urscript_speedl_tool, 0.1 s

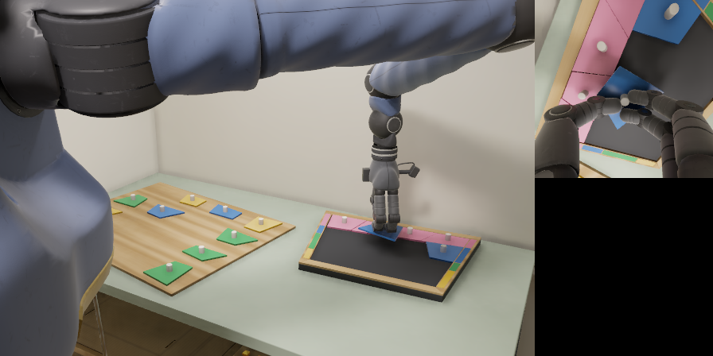R 278 544 1180, 2 100 -3, 0 -3 -100, 1, tips 0 -14 158, 15 14 161, -15 5 158. Base. Camera 600, 0 33 94, 100 0 0

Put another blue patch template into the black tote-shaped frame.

speedl(in_tool([0.124, 0.094, 0.013, -0.05, 0.03, -0.67]), a=5)
rq_move(255)
set_thumb([0.000, 0.000, 0.000])
set_index([0.000, 0.000, 0.000])
set_middle([0.000, 0.000, 0.000])
set_base([0.000, 0.000, 0.00])
